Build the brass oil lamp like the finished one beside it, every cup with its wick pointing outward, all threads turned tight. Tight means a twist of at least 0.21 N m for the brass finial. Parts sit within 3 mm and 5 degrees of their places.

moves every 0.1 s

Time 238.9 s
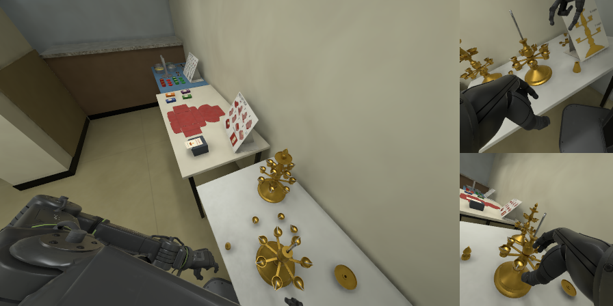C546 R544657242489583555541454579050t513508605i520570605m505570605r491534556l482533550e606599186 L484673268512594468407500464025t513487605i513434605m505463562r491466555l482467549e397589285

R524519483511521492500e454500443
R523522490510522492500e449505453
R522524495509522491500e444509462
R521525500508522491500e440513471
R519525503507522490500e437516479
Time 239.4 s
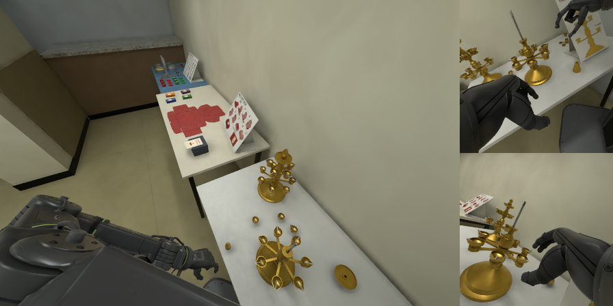C546 R554665239515574566556439556050t513508605i520570605m505570605r491534556l482533550e587602168 L484673268512594468407500464025t513487605i513434605m505463562r491466555l482467549e397589285

R517526506506522490500e433519487
R515525508505522491500e434519495
R510518505503516493500e450514500
Re471508501
hold
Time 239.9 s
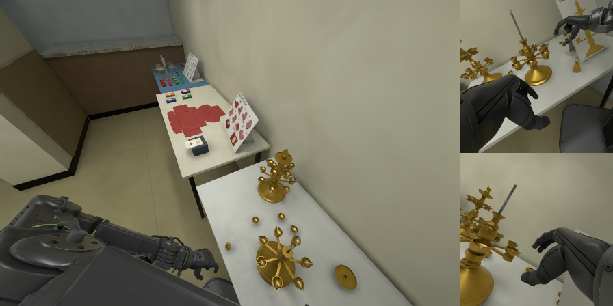C546 R560673241539566564560429537050t513508605i520570605m505570605r491534556l482533550e565608166 L484673268512594468407500464025t513487605i513434605m505463562r491466555l482467549e397589285

hold
hold
hold
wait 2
R500501501
hold
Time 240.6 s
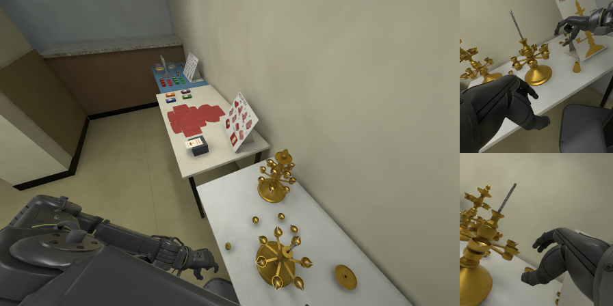C546 R560673241540566563560429537050t513508605i520570605m505570605r491534556l482533550e564608166 L484673268512594468407500464025t513487605i513434605m505463562r491466555l482467549e397589285

hold
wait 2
B499500494
B496500484
B492501472
B489502461
